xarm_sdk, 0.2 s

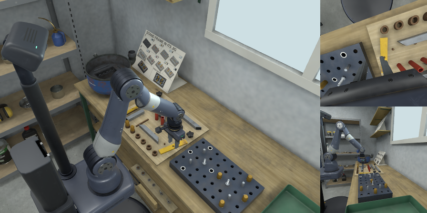R 437 -47 112, 0 -1 -100, -1 100 -1, 38. Base. Camera -157 -660 1169, 46 56 -68, 78 -63 1
arm.set_servo_cartesian([437.1, -47.3, 111.9, -179.6, 0.2, -179.7])
arm.set_gripper_position(293)
base.move(0.0, 0.0, 0.0)

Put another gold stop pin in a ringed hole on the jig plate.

arm.set_servo_cartesian([422.0, 6.3, 111.4, -180.0, 0.2, -179.6])
base.move(0.0, -0.1, 0.0)
